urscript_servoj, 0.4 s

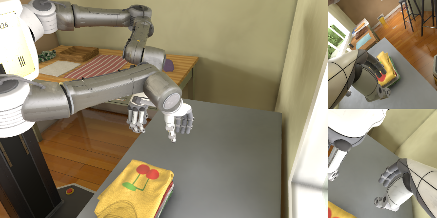R joints 79 18 -73 66 99 -54 -32, 694 125 197, 0 -3 -100, 2 100 -3, 38, tips 14 23 134, 25 78 135, 7 78 135, -12 79 131. L joints 61 61 -69 117 94 -47 -27, 554 127 197, 0 -3 -100, -3 100 -3, 37, tips 14 -24 134, 25 -77 136, 7 -78 135, -11 -79 132. Torso joints 802. Base. Camera 966 -472 700, -40 75 -53, 90 43 -5
servoj([1.3842, 0.3077, -1.2769, 1.1527, 1.7240, -0.9437, -0.5668]) # right
rq_move(161) # right
set_thumb([0.014, 0.023, 0.134]) # right
set_index([0.025, 0.078, 0.135]) # right
set_middle([0.007, 0.078, 0.135]) # right
set_ring([-0.012, 0.079, 0.131]) # right
servoj([1.0661, 1.0657, -1.2100, 2.0489, 1.6449, -0.8186, -0.4719]) # left
rq_move(163) # left
set_thumb([0.014, -0.024, 0.134]) # left
set_index([0.025, -0.077, 0.136]) # left
set_middle([0.007, -0.078, 0.135]) # left
set_ring([-0.011, -0.079, 0.132]) # left
set_torso([0.802])
set_base([0.000, 0.000, 0.0000])

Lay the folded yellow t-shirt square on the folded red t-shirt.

servoj([1.3750, 0.3240, -1.2598, 1.1693, 1.7317, -0.9260, -0.5691]) # right
rq_move(160) # right
set_thumb([0.014, 0.024, 0.134]) # right
servoj([1.0851, 1.0634, -1.2183, 2.0613, 1.6220, -0.8395, -0.4271]) # left
set_thumb([0.014, -0.025, 0.134]) # left
set_ring([-0.011, -0.078, 0.131]) # left
set_base([0.000, 0.000, -0.0005])
